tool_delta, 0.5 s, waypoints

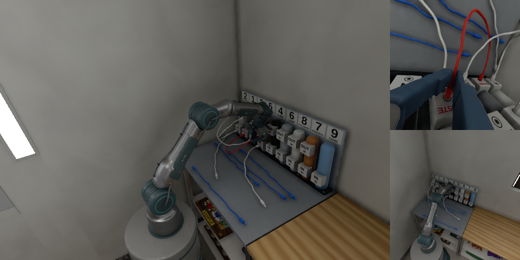R 261 741 1167, -12 91 39, -39 -40 83, 7. Base. Camera 867, -6 48 88, 99 13 0

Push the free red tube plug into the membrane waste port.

R484499500500498500498 B500500500
